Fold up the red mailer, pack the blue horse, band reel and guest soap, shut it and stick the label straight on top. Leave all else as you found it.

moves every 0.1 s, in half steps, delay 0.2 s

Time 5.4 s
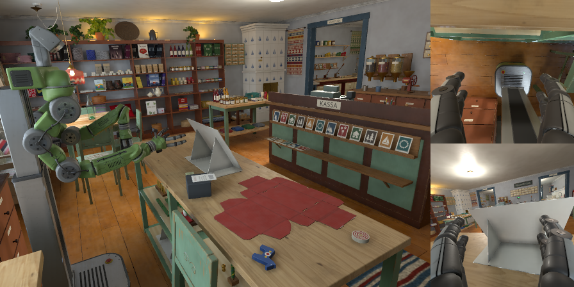C517 R439597616565485575576500435126t518426647i518574647m482574647r482426647e333607528 L361626641500600500548500412126t518574647i518426647m482426647r482574647e293591619

R436566538438454418500e523502517
R433572528445450419500e525502516
R435570518451448422500e529500516
R439564509456446431500e533496518
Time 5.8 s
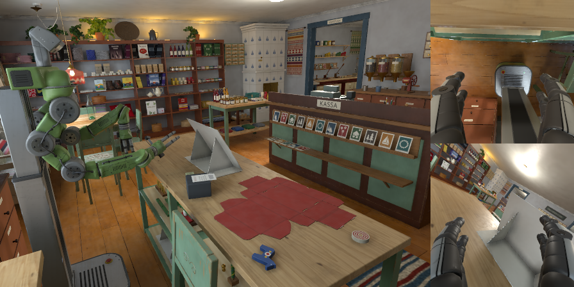C517 R425610627532498595569432475126t518426647i518574647m482574647r482426647e337608531 L361626641500600500548500412126t518574647i518426647m482426647r482574647e293591619

R447556504459444443500e541494520
R460548498458446455500e548488524
R475538489455452465500
R490532478449458474500
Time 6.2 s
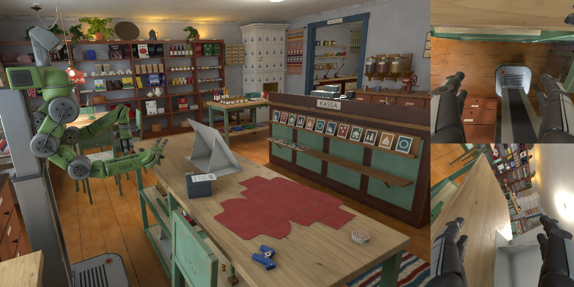C517 R411626629493525597525407526126t518426647i518574647m482574647r482426647e346607535 L361626641500600500548500412126t518574647i518426647m482426647r482574647e293591619

R505526468444464479500
R517518456444472481500
R527512446445478480500
R532506438445484480500
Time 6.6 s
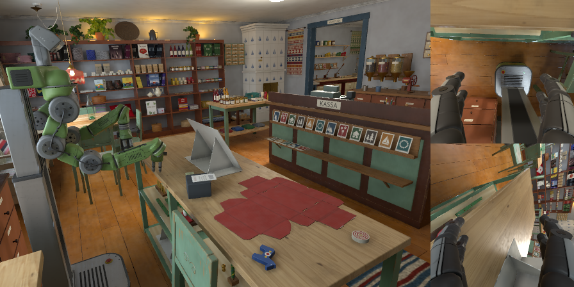C517 R411633622477561576499422562126t518426647i518574647m482574647r482426647e356601540 L361626641500600500548500412126t518574647i518426647m482426647r482574647e293591619

R537496435448488481500
R541488434452492484500
R542482433454494484500
R542476435458496482500
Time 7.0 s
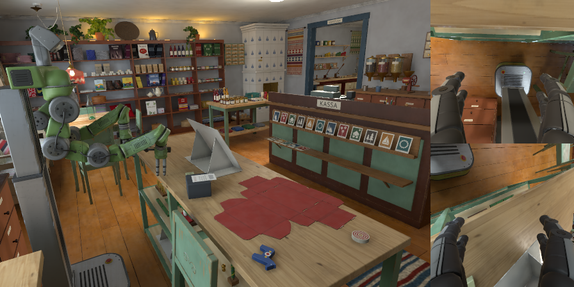C517 R418634610480584550484447583126t518426647i518574647m482574647r482426647e362596543 L361626641500600500548500412126t518574647i518426647m482426647r482574647e293591619

R537472440461498483500
R533470445464500486500
R531470448470502487500
R526470456475502489500
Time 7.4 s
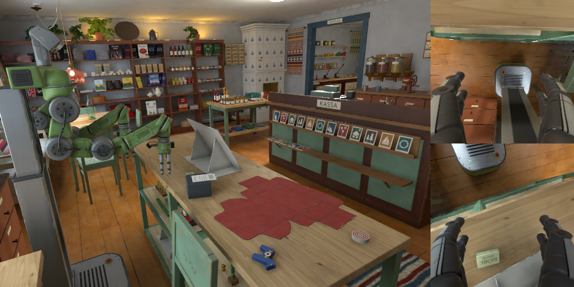C517 R427630595490597523478476594126t518426647i518574647m482574647r482426647e367589546 L361626641500600500548500412126t518574647i518426647m482426647r482574647e293591619

R521474463478502489500
R517476470482502492500
R512482477487502493500
R506488485493500495500
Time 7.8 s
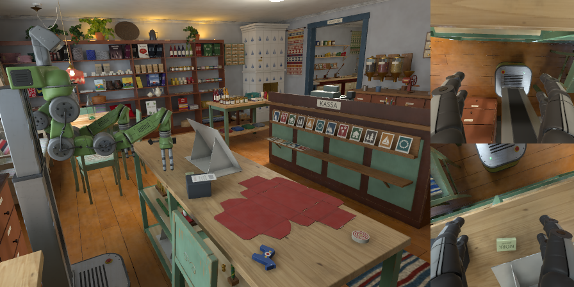C517 R433624586497600505478495597126t518426647i518574647m482574647r482426647e369585548 L361626641500600500548500412126t518574647i518426647m482426647r482574647e293591619

R501494493496500497500
hold
hold
hold
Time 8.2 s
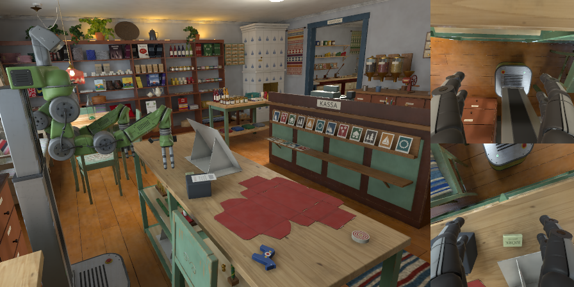C517 R434622583500600500478500598126t518426647i518574647m482574647r482426647e369583548 L361626641500600500548500412126t518574647i518426647m482426647r482574647e293591619

hold
hold
R497496499
hold
R497498499
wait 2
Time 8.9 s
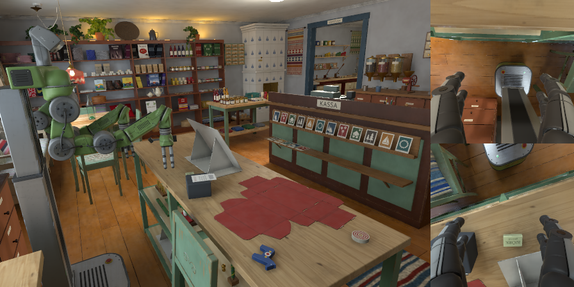C517 R434622583500600500478500598126t518426647i518574647m482574647r482426647e369583548 L361626641500600500548500412126t518574647i518426647m482426647r482574647e293591619

R542502525t500505500i500495500m500495500r500505500
R583506550t500511500i500490500m500490500r500510500
R598508560t500512500i500489500m500489500r500512500
R588520554t500510500i500489500m500489500r500511500
R567550542t500503501i500496501m500496501r500504501
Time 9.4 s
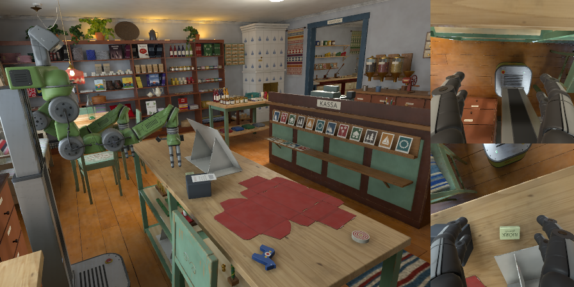C517 R445623589499600500478500598117t518434647i518566647m482566647r482434647e378581553 L361626641500600500548500412126t518574647i518426647m482426647r482574647e293591619

R545574527t500512502i500477502m500477502r500523502
R523556512t500497499i500498499m500498499r500502499
Rt500499499
R500502500t500500499i500500499m500500499r500499499
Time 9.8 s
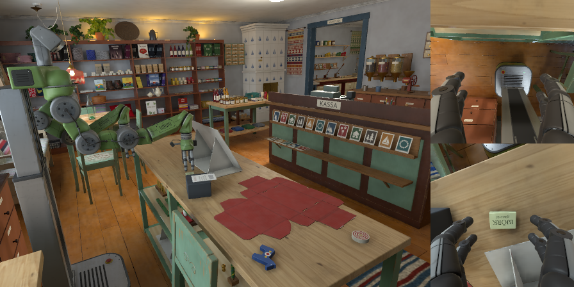C517 R458635597498600499478500598091t518444648i518552649m482552649r482449649e391581561 L361626641500600500548500412126t518574647i518426647m482426647r482574647e292591619

Rt500501499i500505499m500505499r500495499
R498506501
R499534503
R501562502500498500500
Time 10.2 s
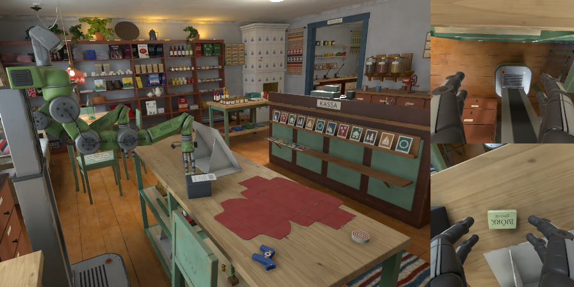C517 R459636598500600500478500598095t518443647i518554647m482554647r482446647e392583561 L361626641500600500548500412126t518574647i518426647m482426647r482574647e292591619

R500558500
R500536500
R497516499501500497500
hold
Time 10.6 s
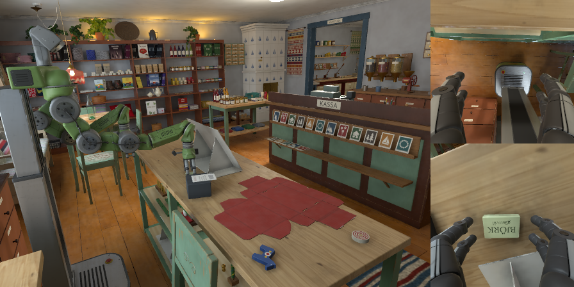C517 R459647598499600500478500597100t518442646i518558647m482558647r482442647e392587561 L361626641500600500548500412126t518574647i518426647m482426647r482574647e293591619

hold
hold
R500502500
R500506500
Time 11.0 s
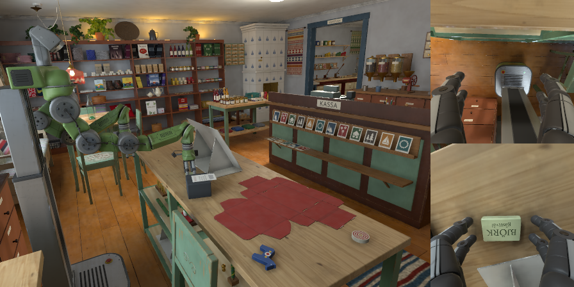C517 R459648598500600500478500597100t518442646i518558647m482558647r482442647e391588561 L361626641500600500548500412126t518574647i518426647m482426647r482574647e292591619

hold
R497500499
hold
hold
R497504499
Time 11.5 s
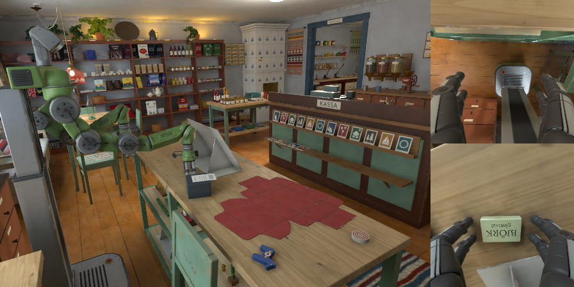C517 R459649598500600500478500597100t518442646i518558646m482558647r482442646e391588561 L361626641500600500548500412126t518574647i518426647m482426647r482574647e293591619

R497506499
hold
R499508498
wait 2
R499502498t500508500i500494500m500495500r500506500
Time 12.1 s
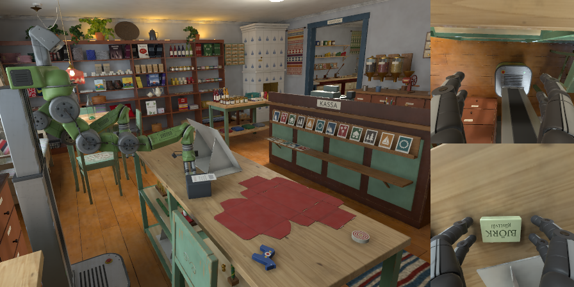C517 R459649598501600500477500597100t518442646i518558646m482558646r482442646e392588561 L361626641500600500548500412126t518574647i518426647m482426647r482574647e293591619

R499498498
Rm500495500
Rt500501500i500494500m500494500r500506500
Ri500494500m500494500r500506500
Ri500494500m500494500r500506500
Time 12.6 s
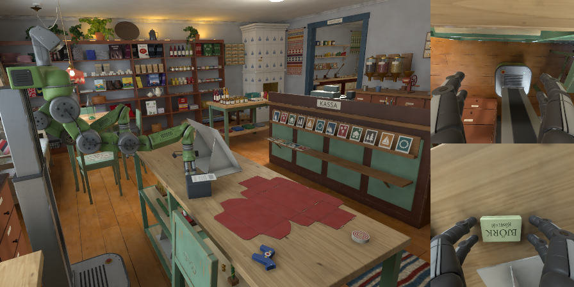C517 R460649598500600500478500597089t518449646i518554646m482554646r482446646e392588561 L361626641500600500548500412126t518574647i518426647m482426647r482574647e293591619

Rt500502500i500494500m500494500r500506500
Rt500503500i500494500m500494500r500506500
Rt500504500i500494500m500494500r500506500
Rt500504500i500494500m500494500r500506500
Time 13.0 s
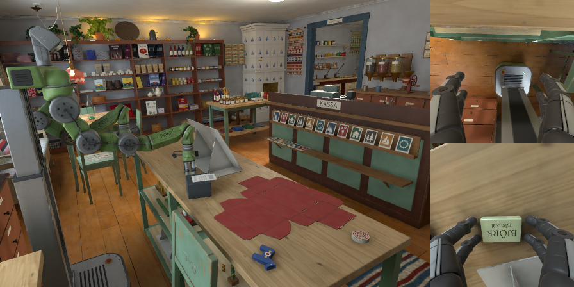C517 R459649598500600500478500597083t518449646i518548646m482548646r482452646e392588561 L361626641500600500548500412126t518574647i518426647m482426647r482574647e293591619

Rt500504501i500494501m500494501r500506501
Rt500504501i500494501m500495501r500506501
Rt500504500i500500501m500499500r500500501
Rt500504500
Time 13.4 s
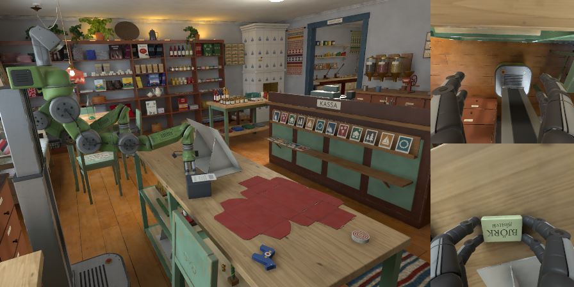C517 R459649598500600500478500597072t518454646i518542646m482542646r482458646e392588561 L361626641500600500548500412126t518574647i518426647m482426647r482574647e293591619

R499498498t500504500
R497470499t500502500i500496500m500496500r500503500
R495434498t500505499i500489499m500490499r500509499
R478404494500492500500t500508499i500483498m500484498r500515498
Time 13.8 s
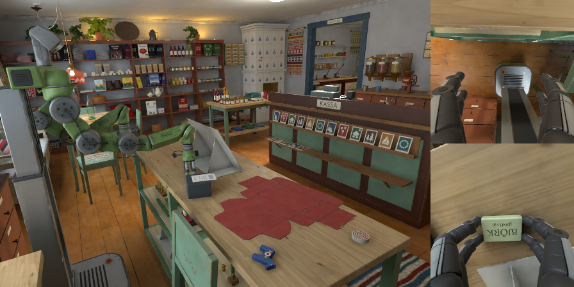C517 R459648598500600500478500597068t518458647i518542647m482542647r482458647e392588561 L361626641500600500548500412126t518574647i518426647m482426647r482574647e293591619

R456392488501482502500t500509499r500515498
R429414480501476502500
R406452475498474501500t500509499i500486498
R395482472498474501500
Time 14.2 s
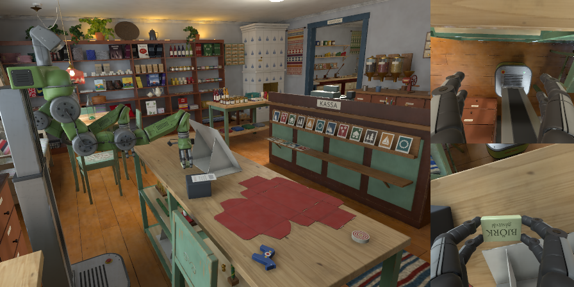C517 R451627596501600501467499594065t518458647i518539647m482540646r482459647e385582558 L361626641500600500548500412126t518574647i518426647m482426647r482574647e292591619

R395492472499476503500
R426498479499484503500
hold
hold
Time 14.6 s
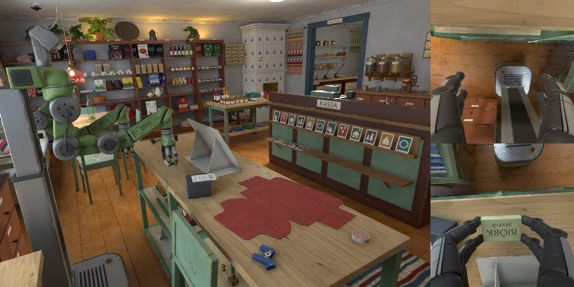C517 R433625591501600501453500588065t518458647i518539647m482540646r482459647e371584552 L361626641500600500548500412126t518574647i518426647m482426647r482574647e293591619

R500500500
hold
hold
B500502500
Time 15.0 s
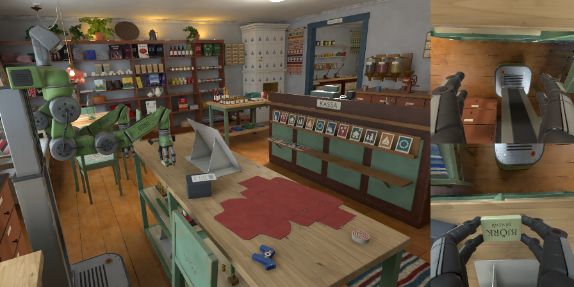C517 R431625591500600500452500588065t518458647i518539647m482540646r482459647e369585551 L362626641500600500548500412126t518574647i518426647m482426647r482574647e293591619

B500505500
B500509500
B500513500
B501518500
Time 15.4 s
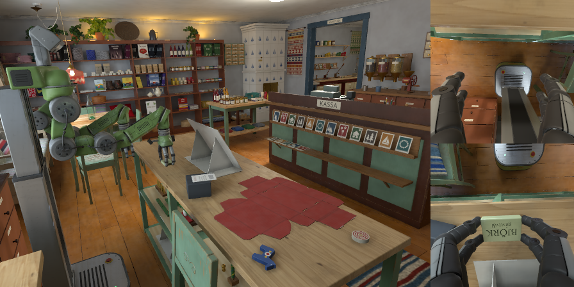C517 R430625591500600501452500588065t518458647i518539647m482540646r482459647e368584551 L361626642500600500548500412126t518574647i518426647m482426647r482574647e292591620

B501522500
B501526501
B501530501
B501534500
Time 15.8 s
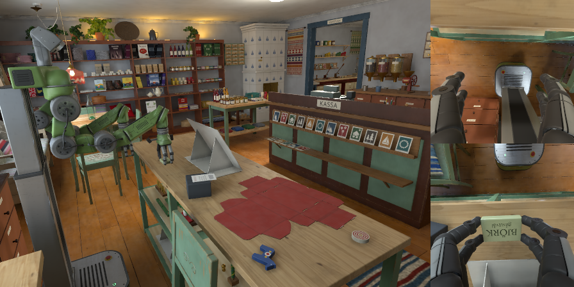C517 R426625600500600500452500588065t518458647i518539647m482540646r482459647e364584560 L357626651500600500548500412126t518574647i518426647m482426647r482574647e288591629

B502537500
B502541500
B502544501
B501548501
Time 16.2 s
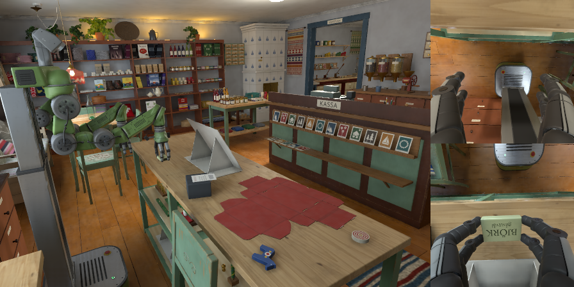C517 R420625612500600501452500588065t518458647i518539647m482540646r482459647e359584570 L350626663500600500548500412126t518574647i518426647m482426647r482574647e283591639

R497498502 B502551501
B502554500
B502556500
B502559500
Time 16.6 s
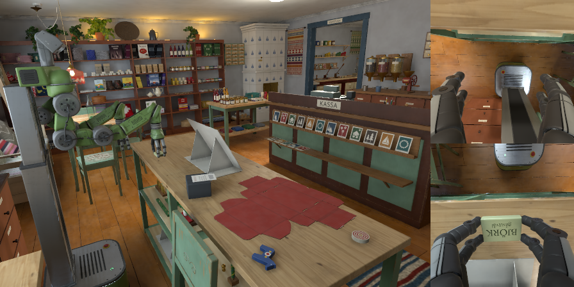C517 R411625631500600500452500588065t518458647i518539647m482540646r482459647e350584589 L341626681500600500548500413126t518574647i518426647m482426647r482574647e273591657

B503561501
B503563501
B502565501
B502568500
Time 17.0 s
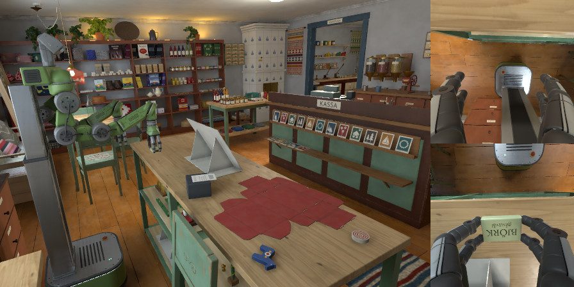C517 R399625654500600500452500588065t518458647i518539647m482540646r482459647e339584611 L329626704500600500549500413126t518574647i518426647m482426647r482574647e262591679

B503569500
B503570501
B502570501
B502571501
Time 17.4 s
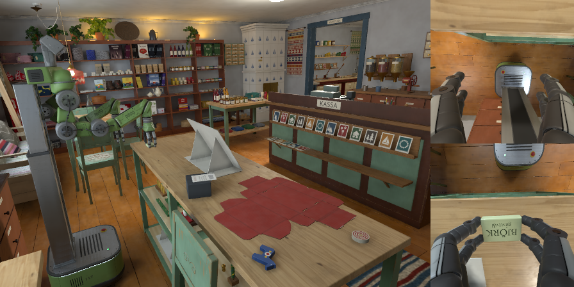C517 R386625680500600500452500587065t518458647i518539647m482540646r482459647e326584637 L316626730500600500549500413126t518574647i518426647m482426647r482574647e249591705

B503571501
B503572501
B503572500
B503571500
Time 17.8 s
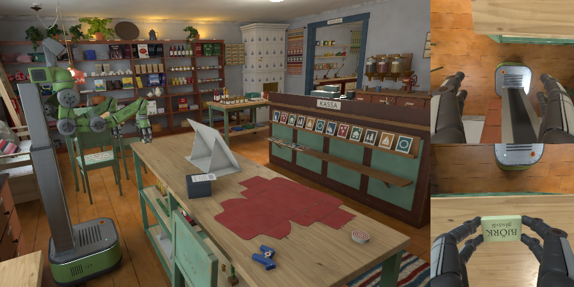C517 R372625708500600500451500587065t518458647i518539647m482540646r482459647e312584664 L302626757500600500549500413126t518574647i518426647m482426647r482574647e235591731

B503571501
B502570501
B502569501
B503567501
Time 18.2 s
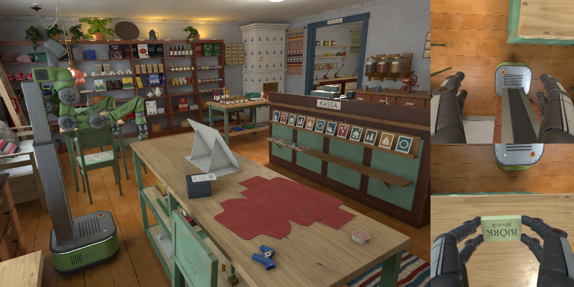C517 R358625735500600500451500587065t518458647i518539647m482540646r482459647e298584691 L288626785500600500549500413126t518574647i518426647m482426647r482574647e221591759

B503566501
B503564500
B502562500
B502560500
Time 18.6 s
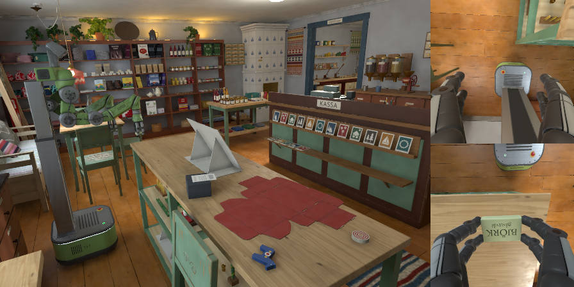C517 R345625761500600500451500587065t518458647i518539647m482540646r482459647e285584717 L275626811500600500549500413126t518574647i518426647m482426647r482574647e208591784

B502557501
B502554501
B502552501
B502549500
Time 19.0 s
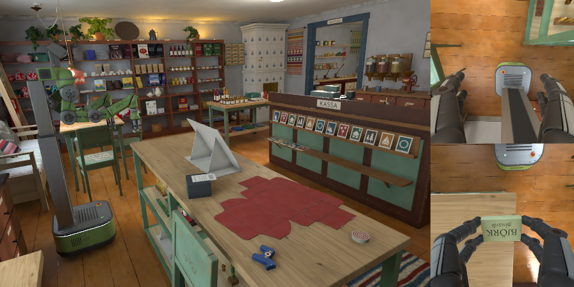C517 R333625784500600500451500587065t518458647i518539647m482540646r482459647e273584740 L263626833500600500549500413126t518574647i518426647m482426647r482574647e196591807

B502545500
B502542500
B501539501
B501535501
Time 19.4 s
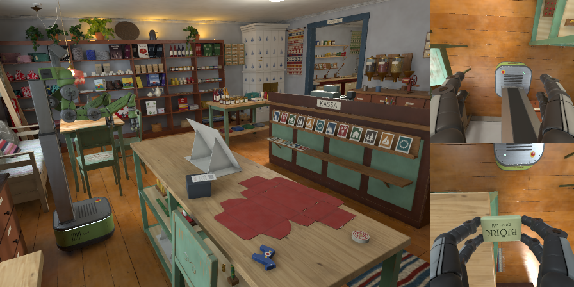C517 R324625802500600500451500587065t518458647i518539647m482540646r482459647e263584759 L253626851500600500549500413126t518574647i518426647m482426647r482574647e186591826

B501531500
B501527500
B501523500
B501519500
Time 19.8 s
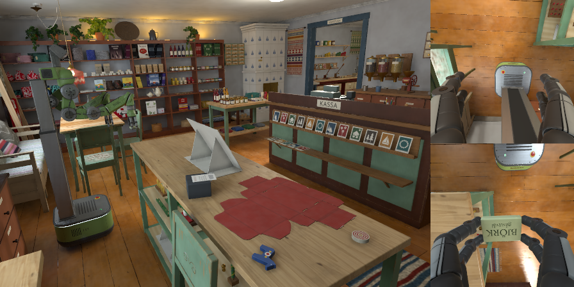C517 R316625816500600500451500587065t518458647i518539647m482540646r482459647e255584775 L246626865500600500550500413126t518574647i518426647m482426647r482574647e178591842

B501515500
B500511500
B500507500
hold
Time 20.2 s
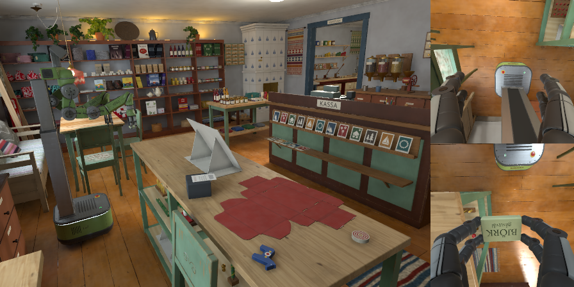C517 R313625822500600500451500587065t518458647i518539647m482540646r482459647e252584780 L243626871500600500550500413126t518574647i518426647m482426647r482574647e175591847

hold
hold
hold
hold
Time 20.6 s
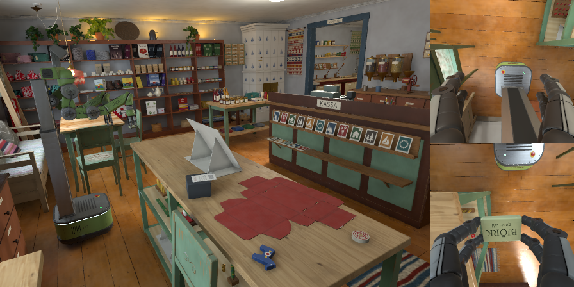C517 R313625823500600500451500587065t518458647i518539647m482540646r482459647e251584782 L242626872500600500550500413126t518574647i518426647m482426647r482574647e174591849

hold
B501501500
B507504500
B519510499
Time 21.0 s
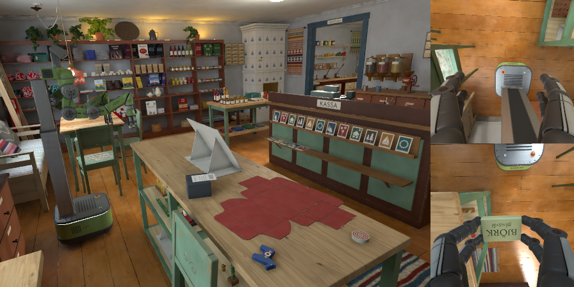C517 R313625823500600500451500587065t518458647i518539647m482540646r482459647e251584781 L243626872500600500550500413126t518574647i518426647m482426647r482574647e174591849

B532518498
B542524498
B548527498
B551529497
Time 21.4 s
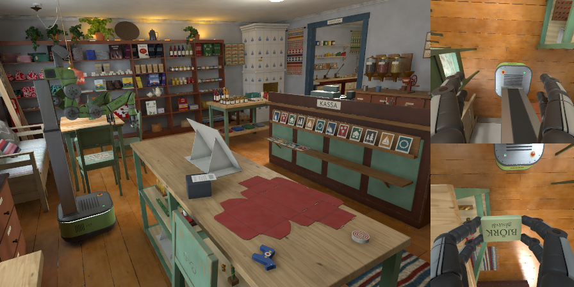C517 R318624830501600501451499587065t518458647i518539647m482540646r482459647e256585788 L248625879500600501549501413126t518574647i518426647m482426647r482574647e179591856

B550528497
B545526497
B537521498
B527515499
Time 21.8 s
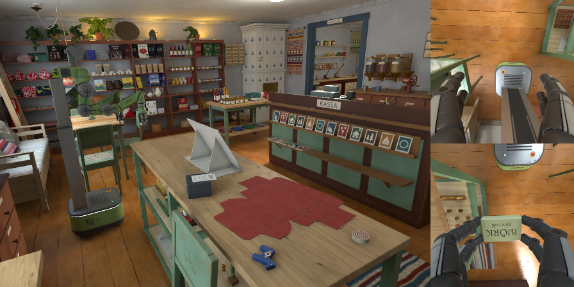C517 R333625854500600500452500588065t518458647i518539647m482540646r482459647e271584813 L263627904500600500549500413126t518574647i518426647m482426647r482574647e194591881

B515508500
B506503500
B506500499
B513500498
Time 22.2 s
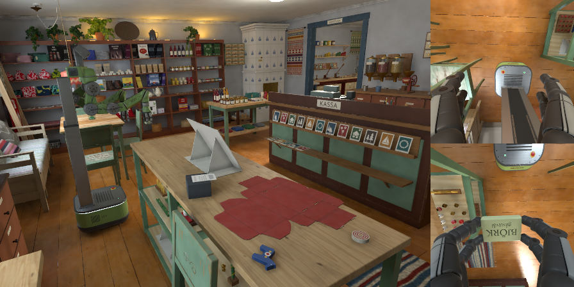C517 R338625862500600500452500588065t518458647i518539647m482540646r482459647e275584820 L268626912500600499548500412126t518574647i518426647m482426647r482574647e199591888

B522502498
B530503498
B537503497
B542503496
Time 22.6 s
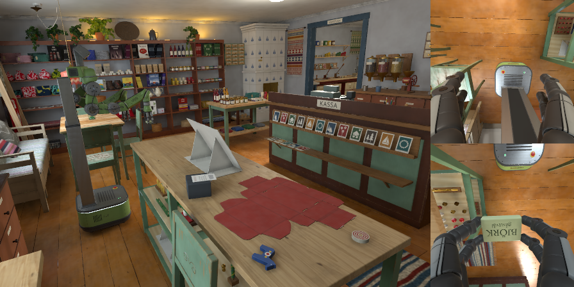C517 R342624862501600501452500588065t518458647i518539647m482540646r482459647e280585823 L273625913500600500548500412126t518574647i518426647m482426647r482574647e204591891

B547504496
B551504495
B554504495
B557504495
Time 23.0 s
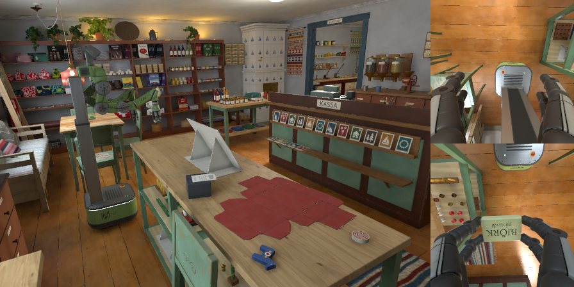C517 R361625874500600500453500588065t518458647i518539647m482540646r482459647e299584835 L292626925500600500547500412126t518574647i518426647m482426647r482574647e224591904

B559504495
B560504495
B559504495
B557504495
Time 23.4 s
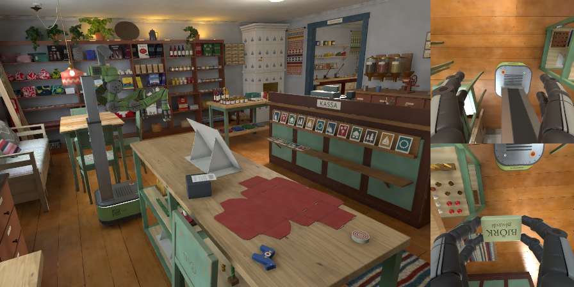C517 R380625883500600500455500589065t518458647i518539647m482540646r482459647e314585844 L312626936500600500546500411126t518574647i518426647m482426647r482574647e240591914

B555504495
B552504495
B547504495
B542503496
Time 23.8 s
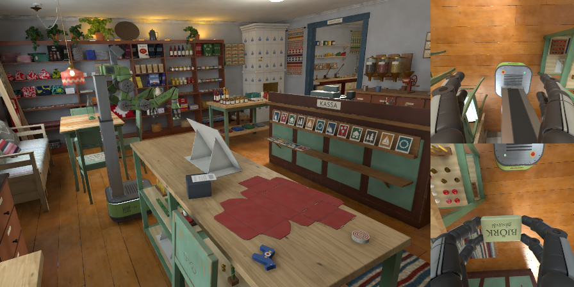C517 R401625894500600500456500590065t518458647i518539647m482540646r482459647e335584855 L334626947500600500544500410126t518574647i518426647m482426647r482574647e262591927

B536503497
B530502498
B523502498
B516501498
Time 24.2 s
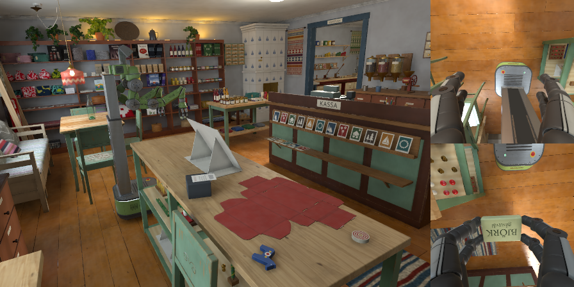C517 R417625901500600500457500590065t518458647i518539647m482540646r482459647e350584864 L350626955500600500543500410126t518574647i518426647m482426647r482574647e278591936

B508501499
hold
hold
hold
